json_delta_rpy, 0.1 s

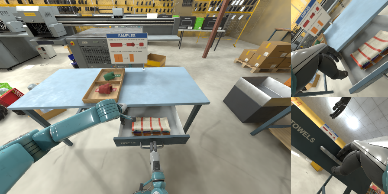R 385 -45 735, 82 2 -58, 58 1 82, 38, tips 15 20 124, 21 73 125, 4 73 126. L 473 118 923, 0 0 -100, -100 -2 0, 45, tips 15 -16 124, 21 -77 125, 4 -77 125. Base. Head 0 42. Camera 148 0 1381, 74 0 -67, 0 -100 0

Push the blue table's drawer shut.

{"right": {"grip": 0.30, "thumb": {"thumb_x": -0.1, "thumb_y": 2.7, "thumb_z": 0.0}, "index": {"index_x": 0.0, "index_y": -2.1, "index_z": 0.0}, "middle": {"middle_x": 0.0, "middle_y": -3.1, "middle_z": -0.5}}}
